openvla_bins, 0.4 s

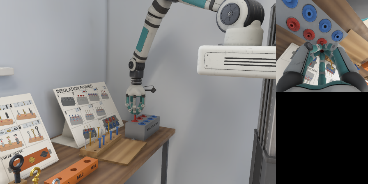R -14 106 1258, -3 99 15, -69 9 -72, 11, tips 0 -13 146, 13 -4 146, 8 11 145, -7 11 145, -13 -4 145. Base. Camera 432, 3 -99 -15

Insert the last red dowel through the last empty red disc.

126 154 132 128 128 128 0 128 128 128 128 128 128 128 128 128 128 128 128 128 128 128 128 128 128
